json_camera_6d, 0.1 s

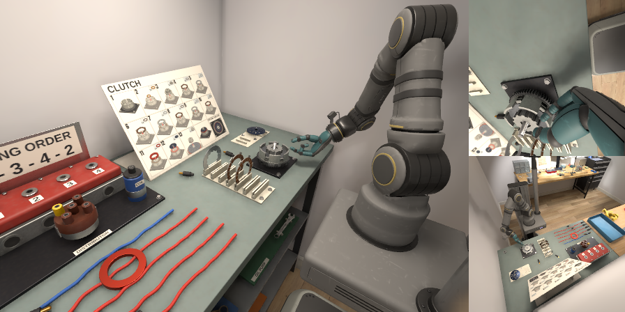R 200 -38 808, -99 -8 6, -6 93 35, 5, tips 13 27 105, 13 53 105, 6 36 59. Base. Camera 452, 3 -86 -51
{"arm": {"position": [0.200, -0.038, 0.808], "rotation": [0.084, -0.349, 0.933, -0.056, 0.934, 0.354], "gripper": 0.005, "thumb": [0.013, 0.027, 0.105], "index": [0.013, 0.053, 0.105], "middle": [0.006, 0.036, 0.059]}, "base": [0.000, 0.000, 0.000]}

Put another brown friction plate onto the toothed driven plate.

{"arm": {"position": [0.197, -0.048, 0.797], "rotation": [0.093, -0.286, 0.954, 0.079, 0.957, 0.280], "gripper": 0.006, "thumb": [0.013, 0.027, 0.105], "index": [0.013, 0.053, 0.105], "middle": [0.006, 0.036, 0.060]}, "base": [0.000, 0.000, 0.000]}
